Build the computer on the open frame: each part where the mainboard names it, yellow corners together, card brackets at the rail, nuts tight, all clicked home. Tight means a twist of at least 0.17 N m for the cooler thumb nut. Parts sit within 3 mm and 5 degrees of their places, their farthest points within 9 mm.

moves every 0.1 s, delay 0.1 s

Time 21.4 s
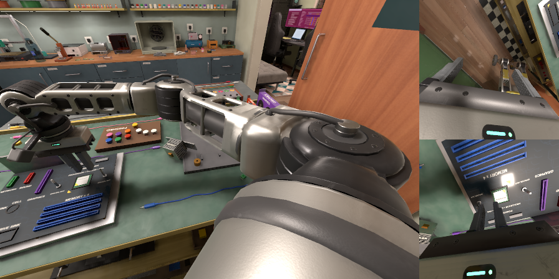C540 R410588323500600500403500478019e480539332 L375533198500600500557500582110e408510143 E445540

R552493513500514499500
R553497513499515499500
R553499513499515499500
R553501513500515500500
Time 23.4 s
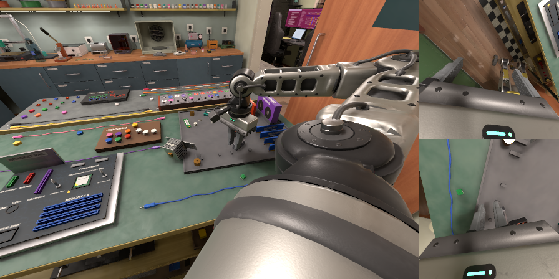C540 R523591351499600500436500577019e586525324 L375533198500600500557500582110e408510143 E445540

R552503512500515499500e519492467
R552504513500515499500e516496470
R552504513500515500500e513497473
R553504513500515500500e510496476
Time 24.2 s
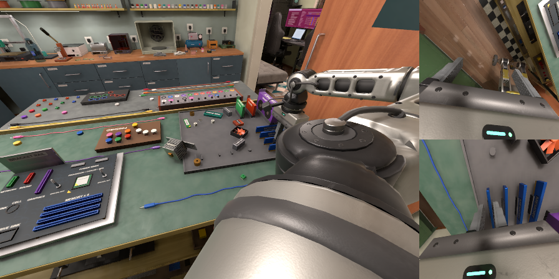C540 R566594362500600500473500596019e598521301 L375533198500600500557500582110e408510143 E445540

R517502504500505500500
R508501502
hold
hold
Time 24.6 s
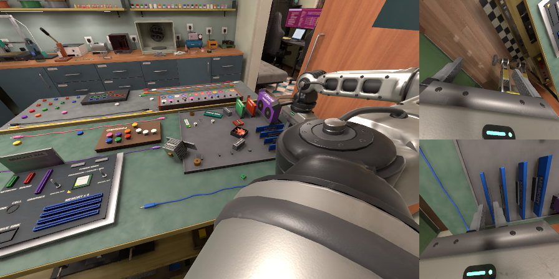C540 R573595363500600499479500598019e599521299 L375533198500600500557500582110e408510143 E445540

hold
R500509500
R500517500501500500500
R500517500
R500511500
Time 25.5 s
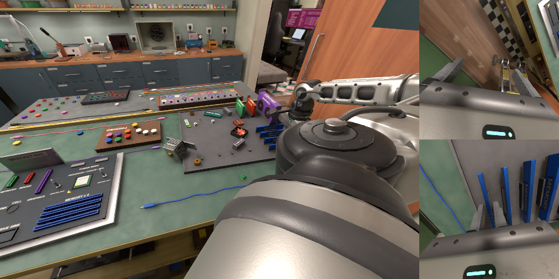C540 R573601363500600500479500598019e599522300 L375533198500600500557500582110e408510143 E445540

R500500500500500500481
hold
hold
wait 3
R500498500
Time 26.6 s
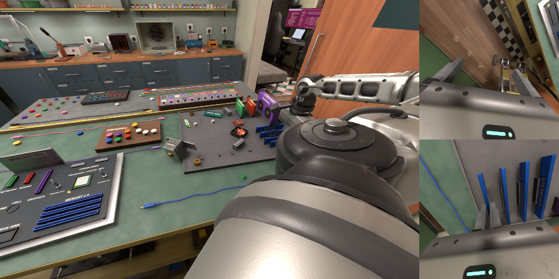C540 R572596363500600501479499598006e599521299 L375533198500600500557500582110e408510143 E445540

R477486492e499495500
R466489488500499500500e498497504
R456493484e497498508
R451495483500499500500e495500514
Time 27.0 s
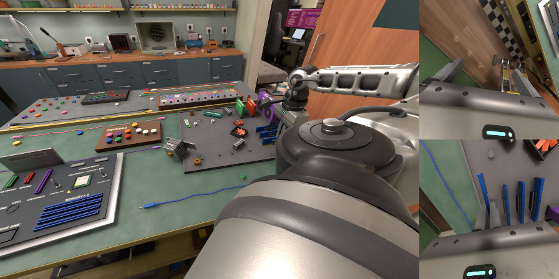C540 R561590359500600501478499598006e599519299 L375533198500600500557500582110e408510143 E445540

R448496482e493501519
R448497482499499500500e491504524
R448498482
R449498482500499500500
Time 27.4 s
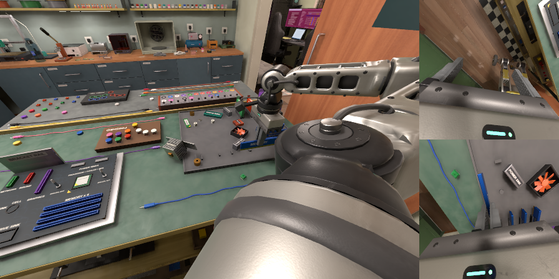C540 R539588351500600500477500597006e596520307 L375533198500600500557500582110e408510143 E445540

R449499481
R448499481500499501500
R448499482
R448499482500499500500
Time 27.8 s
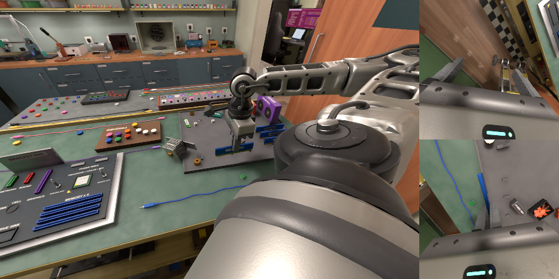C540 R517588343500600501475499597006e587523322 L375532198500600500557500582110e408510143 E445540

R448499482500499500500
R448499482500499501500
R448499482500499501500
R448499482e443517529
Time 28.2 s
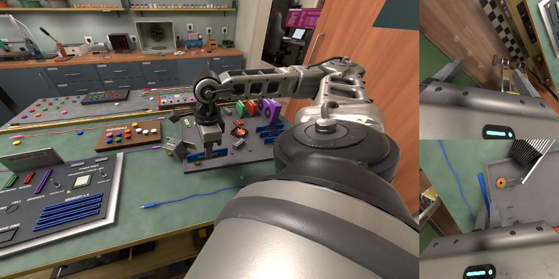C540 R494588335500600501474500597006e569531339 L375532198500600500557500582110e408510143 E445540

R448499482500499500500e440515523
R448499482500498500500e439513517
R448500481
R448500482
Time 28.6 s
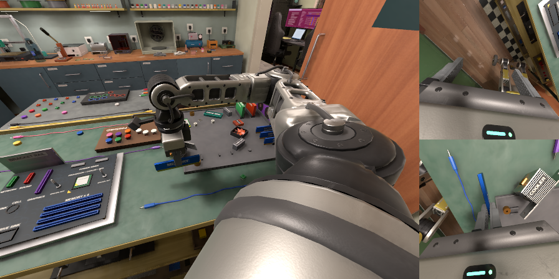C540 R472587327501600500472500596006e543539349 L375533198500600500557500582110e408510143 E445540

R448500481500499501500
R449500481
R449499482500499501500
R448499482500498500500
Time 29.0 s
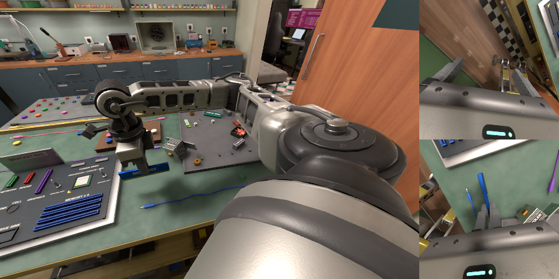C540 R450587319500600500471500596006e518543349 L375533198500600500557500582110e408510143 E445540

R448500482
R448501481500499501500
R448502482
R449503482500499501500
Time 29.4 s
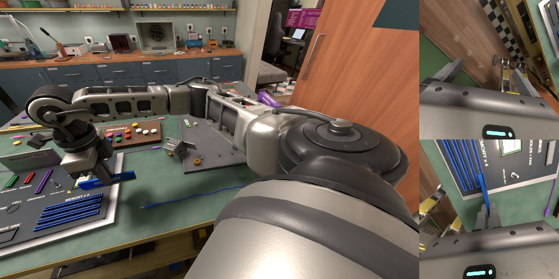C540 R428588311501600500470500595006e495543342 L375533198500600500557500582110e408510143 E445540

R454504484
R460505486500499501500
R472507491500499501500
R483508495
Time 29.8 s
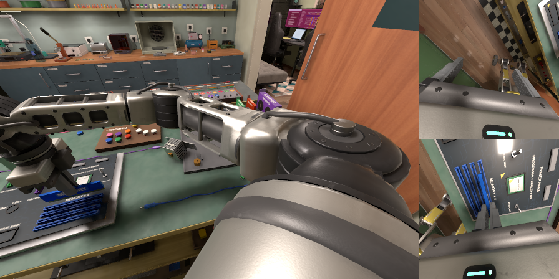C540 R409589304501600500469500595006e478542330 L375533198500600500557500582110e408510143 E445540

R492505498
hold
hold
R500500501
R500501501
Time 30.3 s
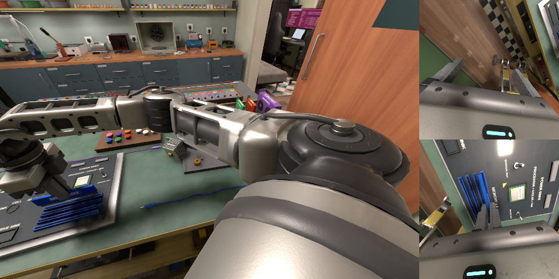C540 R406591303500600500468500595006e474542326 L375533198500600500557500582110e408510143 E445540

R500504501
R501507500
R501508500
R500507500
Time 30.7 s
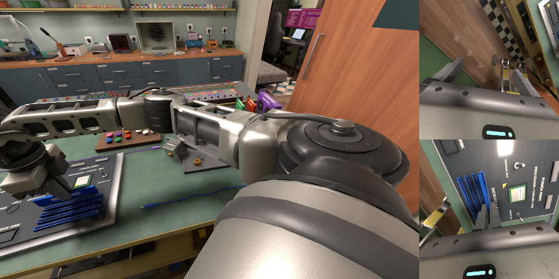C540 R406593303500600500468500595006e475543326 L375533198500600500557500582110e408510143 E445540

R500507500
R500509500500499500500
R500511500
R501514500
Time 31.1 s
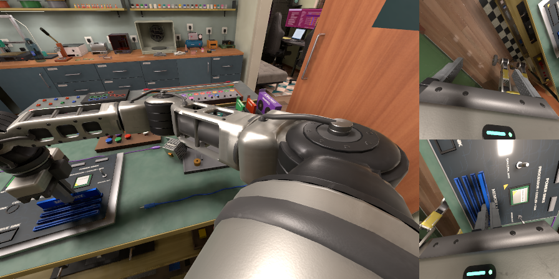C540 R406596303500600500468500595006e475545326 L375533198500600500557500582110e408510143 E445540

R501520501
R501524501
R502525501
hold
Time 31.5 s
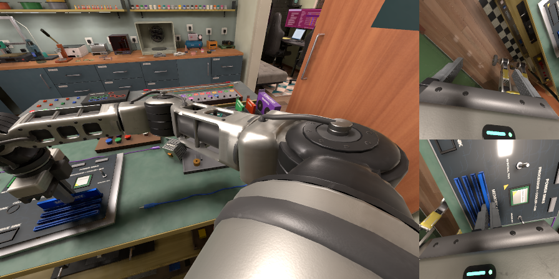C540 R405596304499600500468499595006e474545326 L375533198500600500557500582110e407510143 E445540

hold
R501513500
R500504500
R500501500
R500500500500500499510
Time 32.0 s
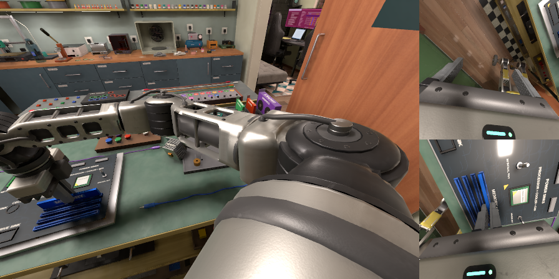C540 R406596303499600500468500595006e475545326 L375533198500600500557500582110e408510143 E445540

hold
hold
hold
R500498500
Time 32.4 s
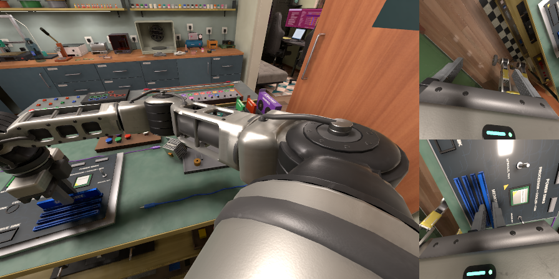C540 R406596303500600500468500595016e475545326 L375532198500600500557500582110e408510143 E445540

R501489500
R503481501
R511480506
R521485510500501500503
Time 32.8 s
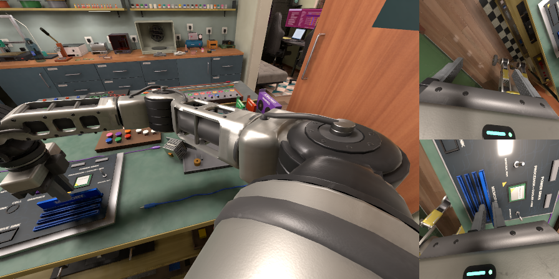C540 R407590304500600500468500595016e475543326 L375533198500600500557500582110e408510143 E445540

R532491516
R541494520500501500500
R547496523
R549498523500501500500
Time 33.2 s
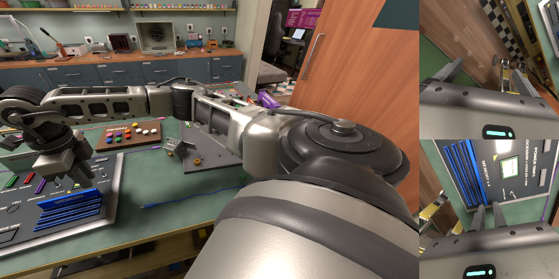C540 R422586311500600501469499595019e486542336 L375533198500600500557500582110e408510143 E445540

R549499523
R549500524499501499500
R549501524499501499500
R549501524
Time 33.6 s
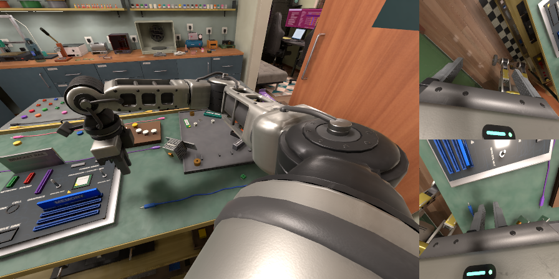C540 R443586321500600500470500595019e507542347 L375533198500600500557500582110e408510143 E445540

R549501524500501499500
R550501523
R549501523500501500500
R549501524500501500500
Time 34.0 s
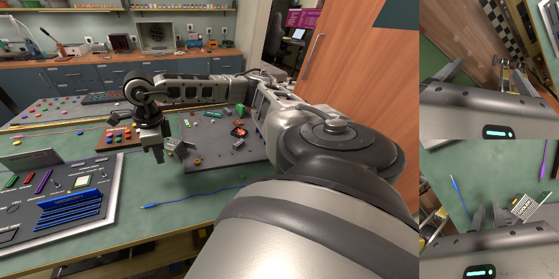C540 R464586332500600500471500596019e530541350 L375533198500600500557500582110e408510143 E445540

R549501524500501499500
R548502524500501499500
R549502524500501500500
R549502523500501500500
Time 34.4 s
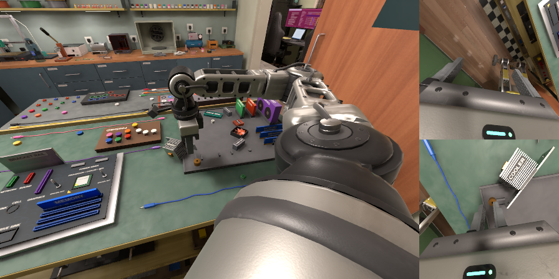C540 R485587342500600500473500596019e554536346 L375533198500600500557500582110e408510143 E445540

R549502523500501500500
R549502524500502499500
R549502524e534487473
R549503524
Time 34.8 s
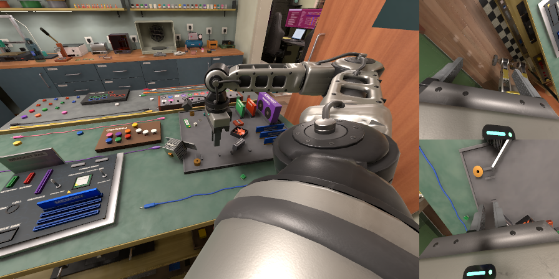C540 R506588352500600500475500597019e574529336 L375533198500600500557500582110e408510143 E445540

R548504524500501500500
R549505524
R549505524500501500500
R549505523e514495481
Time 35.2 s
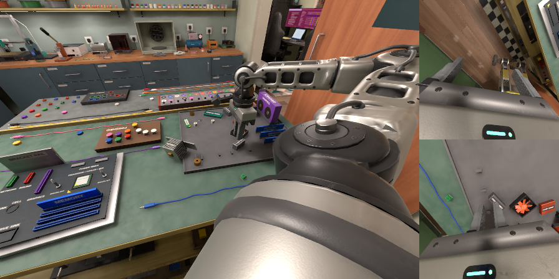C540 R527589363500600500476500597019e585524324 L375532198500600500557500582110e408510143 E445540

R549505523500501500500e511497484
R548505524501501500500e507498489
R549506524e505499492
R548505524500501499500e504501494
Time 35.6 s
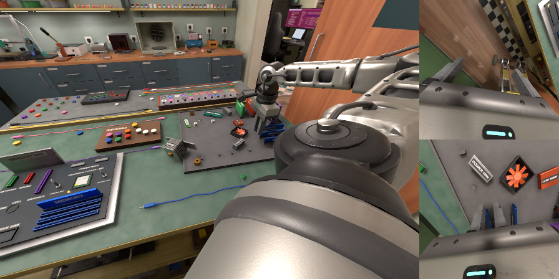C540 R548592373499600500478500597019e590522317 L375533198500600500557500582110e408510143 E445540

R544505521500501499500
R537505518500501500500
R527504513
R516503508
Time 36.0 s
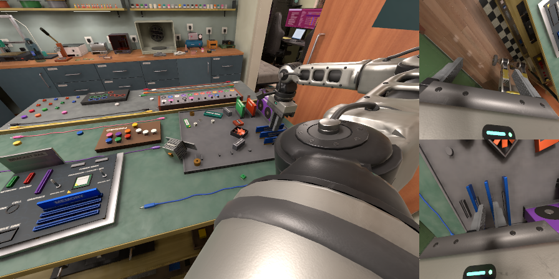C540 R566594382500600500479500598019e591522316 L375533198500600500557500582110e408510143 E445540

R507501504
hold
hold
hold
R499510499
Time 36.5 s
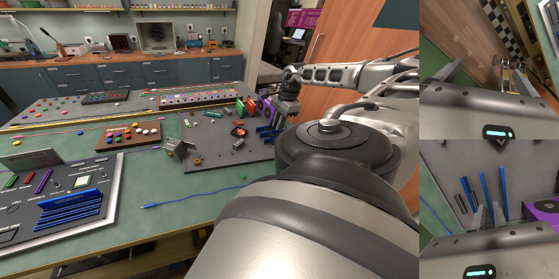C540 R569594383500600500479500598019e591523317 L375533198500600500557500582110e408510143 E445540

R499518499
R500518499
R500512500
hold
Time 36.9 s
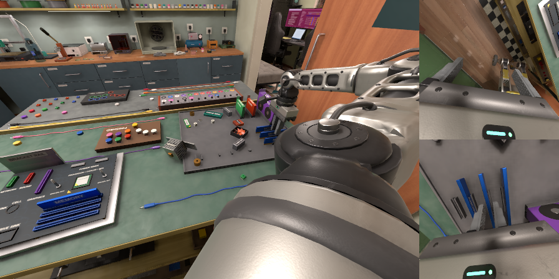C540 R568600383500600500479500598019e590523318 L375533198500600500557500582110e408510143 E445540

R500501500
hold
hold
R500500500501500499481
hold
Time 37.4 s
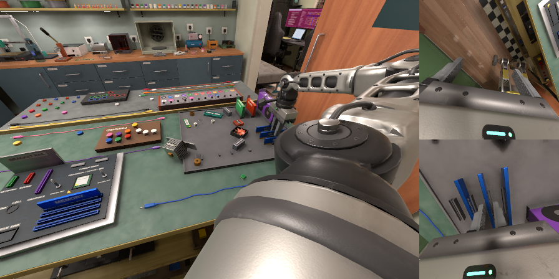C540 R568601383500600500479500598019e590523318 L375533198500600500557500582110e408510143 E445540

R500500500500500500500
hold
R500498500
R500490500
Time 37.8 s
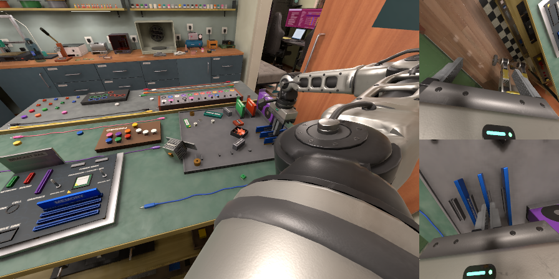C540 R568601383500600500479500598006e590523318 L375533198500600500557500582110e408510143 E445540

R499481500
R494478497e503498495
R487480493e504499493
R475485486e503499495
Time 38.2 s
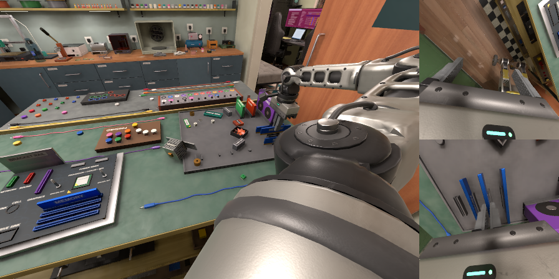C540 R567595383500600500479500598006e591522316 L375533198500600500557500582110e408510143 E445540

R465488481500499500500
R457490477
R452493474499499500500
R450494473
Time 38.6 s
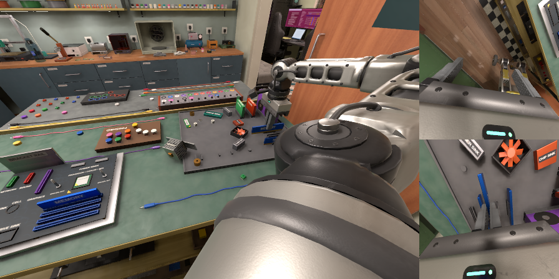C540 R554589375501600501478499598006e592521315 L375533198500600500557500582110e408510143 E445540

R451495473500499501500e493504511
R451496473500499501500e491506514
R450496473e488509519
R451496474499499500500
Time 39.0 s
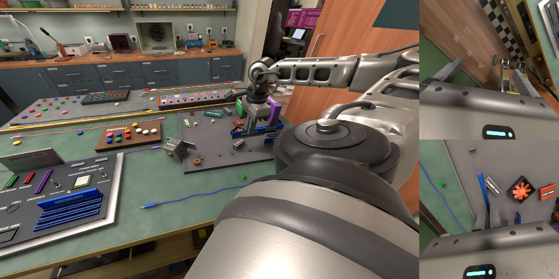C540 R532587363500600501477499597006e589522319 L375532198500600500557500582110e408510143 E445540

R451496474500498500500
R451497473
R450497473
R451497473499499500500
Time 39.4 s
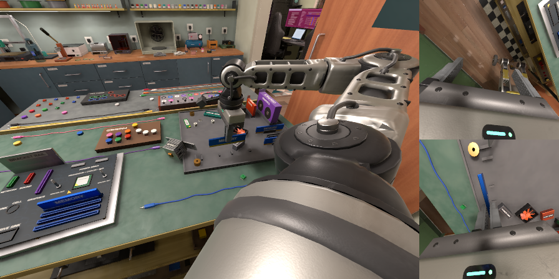C540 R511585352501600501475499597006e580526330 L375533198500600500557500582110e408510143 E445540

R451497473
R451497474500499501500
R450497474500499501500
R450497473500499500500
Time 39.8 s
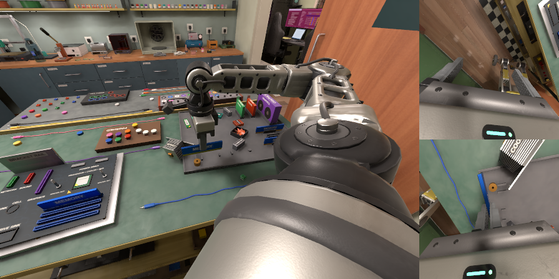C540 R490584340501600500474500596006e562534343 L375533198500600500557500582110e408510143 E445540

R450498473500499500500
R450498474e439510510
R451498473500499501500e441506505
R451498473e441504500
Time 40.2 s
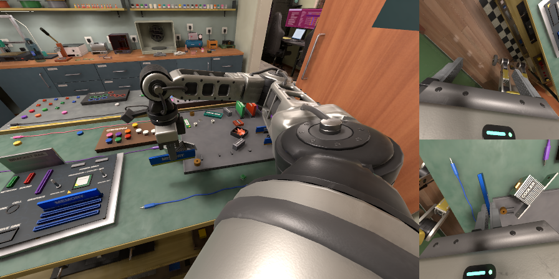C540 R469583328501600500473500596006e536541350 L375533198500600500557500582110e408510143 E445540

R451499473500499500500
R451499473500498500500
R451500473
R451502473500499501500e449493483
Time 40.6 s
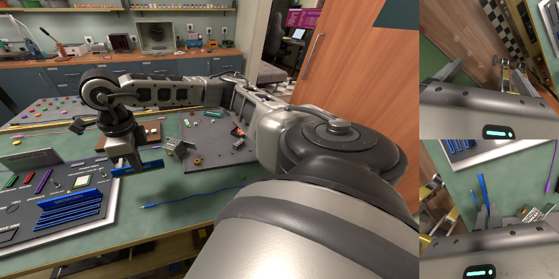C540 R448582316501600500471500596006e511542348 L375532198500600500557500582110e408510143 E445540

R450505473500499501500e452491480
R450508474e454495476
R451511474500499501500
R456513476
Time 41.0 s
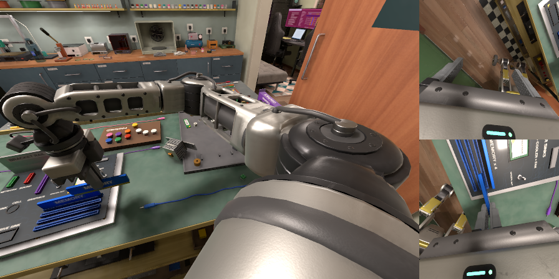C540 R427584305501600501470500595006e489540339 L375533198500600500557500582110e408510143 E445540

R462514480500499501500
R473514486
R483511492
R493507497
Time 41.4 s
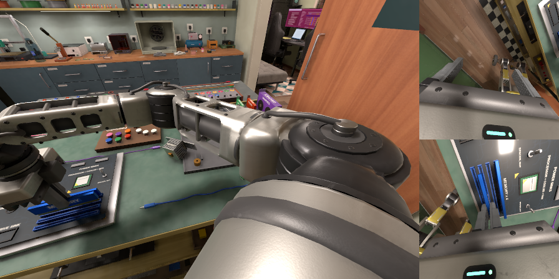C540 R411590296501600501469499595006e475541327 L375533198500600500557500582110e408510143 E445540

hold
R500500500500499500500
hold
hold
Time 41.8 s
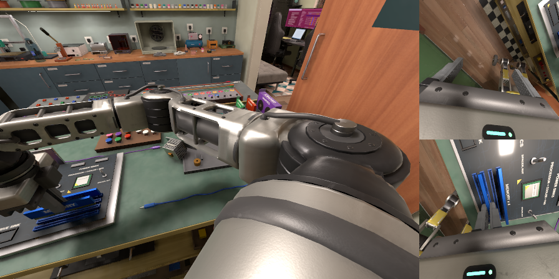C540 R409591295500600501468499595006e474542325 L375533198500600500557500582110e408510143 E445540

R500503500
R500507500499500500500
R500508500
R500507501
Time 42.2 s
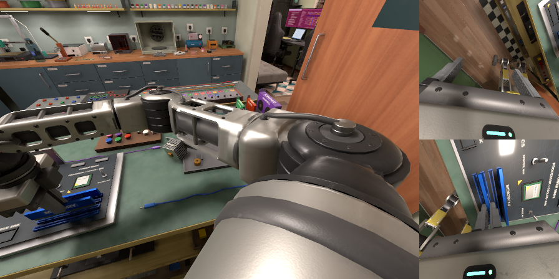C540 R409593295500600500468500595006e474542325 L375533198500600500557500582110e408510143 E445540

R500508500
R500509500
R500513500
R500514500
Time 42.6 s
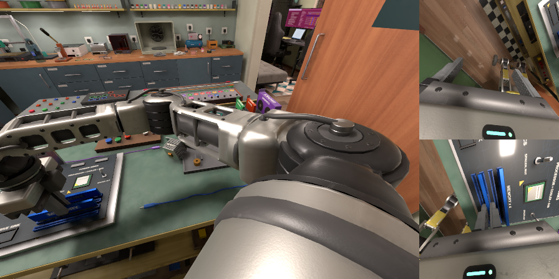C540 R409596295500600500468500595006e474544326 L375532198500600500557500582110e408510143 E445540

R501520500
R501524500
R501525500
hold
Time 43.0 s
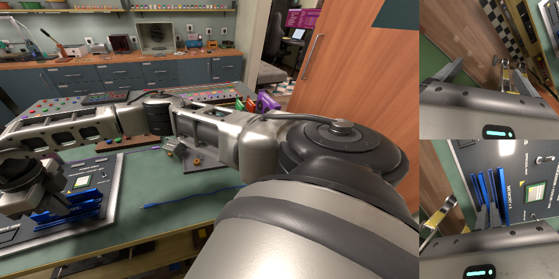C540 R408596296500600500468499595006e473544326 L375533198500600500557500582110e407510143 E445540

hold
R500513500
R500504500
R500501499
R500500499500500500510
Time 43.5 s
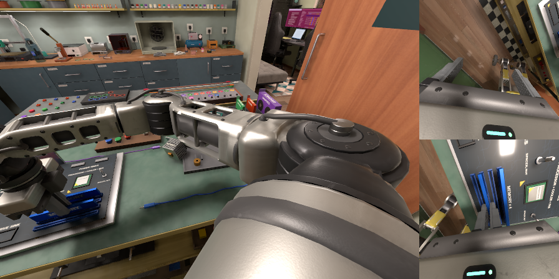C540 R409596295500600500468500595006e474544326 L375533198500600500557500582110e408510143 E445540

hold
hold
hold
R500498500
R501489501
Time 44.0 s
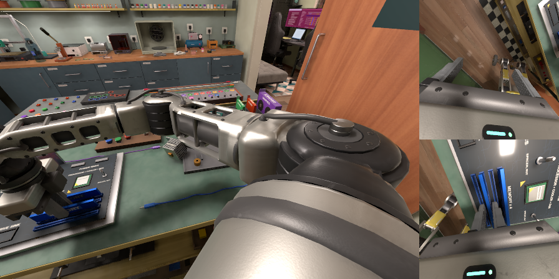C540 R409596295500600500468500595016e474544326 L375532198500600500557500582110e408510143 E445540

R504480503
R512480508
R521485513500500500503
R532490520
